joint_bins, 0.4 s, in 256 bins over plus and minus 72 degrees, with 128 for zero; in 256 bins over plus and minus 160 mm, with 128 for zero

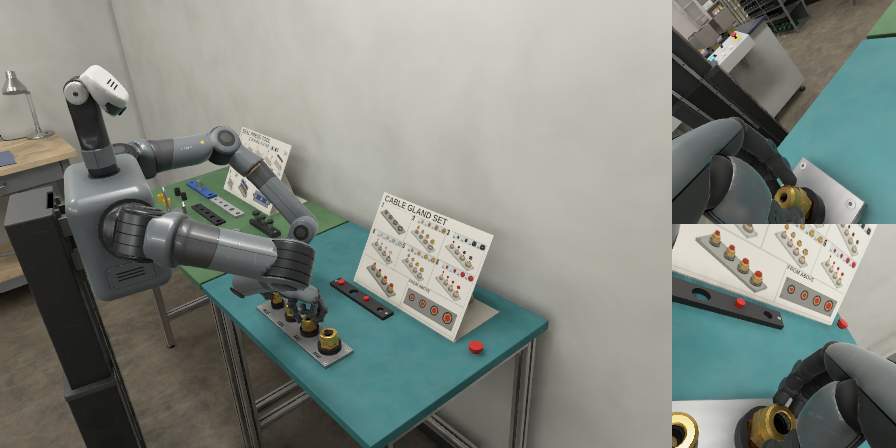R joints 66 44 -109 120 23 -86 136, 446 -75 61, 0 0 -100, 90 -43 0, 30, tips 17 22 123, 26 70 124, 6 68 124, -13 42 57. L joints 84 33 -121 75 -49 74 29, 411 94 59, 0 -1 -100, 99 -15 0, 18, tips 17 -30 123, 25 -64 124, 6 -64 124, -14 -42 57. Torso joints 803. Base. Camera 68 -1247 959, 34 82 -45, 90 -42 -9

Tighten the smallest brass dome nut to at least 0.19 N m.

128 128 129 129 128 127 128 42 127 120 131 129 132 129 128 131 129 128 129 127 129 128 128 128 128 128 128 8 128 136 130 128 125 128 128 125 129 128 128 128 128 128 128 128
